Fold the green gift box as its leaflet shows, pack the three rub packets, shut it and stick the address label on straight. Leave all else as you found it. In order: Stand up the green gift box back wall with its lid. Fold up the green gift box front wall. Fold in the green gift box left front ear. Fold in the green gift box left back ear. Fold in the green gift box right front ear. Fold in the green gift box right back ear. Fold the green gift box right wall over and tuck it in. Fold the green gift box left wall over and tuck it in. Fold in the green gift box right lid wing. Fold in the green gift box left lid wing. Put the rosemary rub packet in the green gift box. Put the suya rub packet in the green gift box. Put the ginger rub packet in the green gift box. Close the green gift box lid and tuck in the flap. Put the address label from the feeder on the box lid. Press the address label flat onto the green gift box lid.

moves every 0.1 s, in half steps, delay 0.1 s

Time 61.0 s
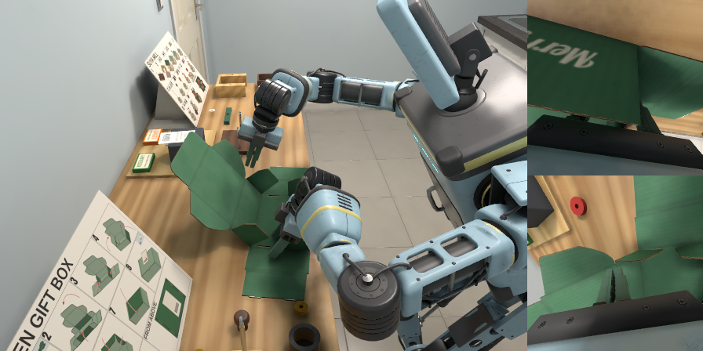C534 R490660498470595504594530487004e544627559 L503681441450586508487501401059e540637360

R494528501500500500500
R504512498501500511500
R512504497503500522500
R518502496505500529500
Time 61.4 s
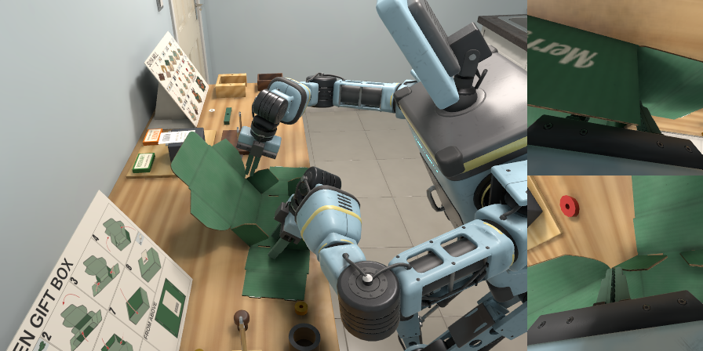C534 R490666499469595505594531487003e545630560 L503681441450586508487501401059e540637360

R524502496504500528500
R532506495501500516500e512500517
R541512493 L490544497
R543518493 L486530499499498504500
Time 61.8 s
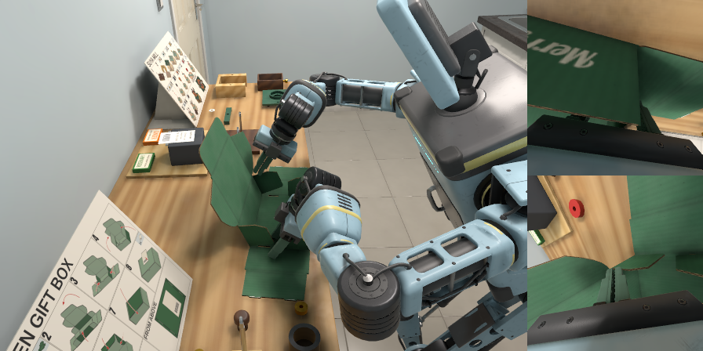C534 R496664498452587507586549488003e548631565 L503681441450586508487501401059e540637360

R539522492 L481518498500498513479
R522520494 L481514498
R511522496 L490516500501498506460
L492516501499498504460
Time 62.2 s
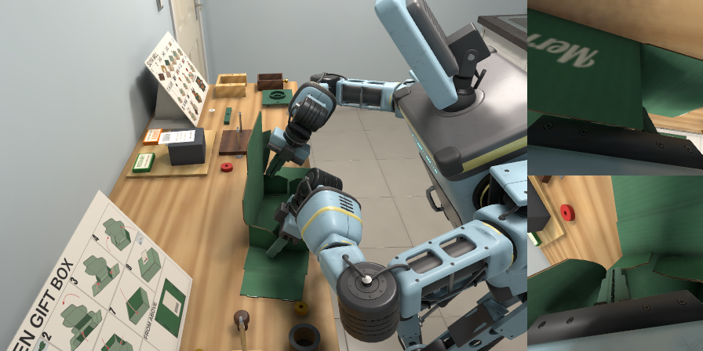C534 R504666497451587507586550487002e549632566 L502680441446584508487501401044e540637360

L493518499499500504470
L493518502500500503500
hold
hold
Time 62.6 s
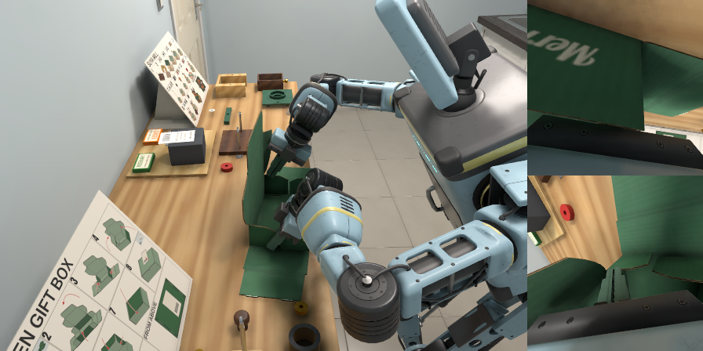C534 R504666497450586507586550488002e549632566 L501680441445583509487502401004e540637360

R504516498 L496522499497498500500
R504502498 L498534499496498495500
R504490501499500494500 L502548497495498486500
R508498522493510492500 L502552497
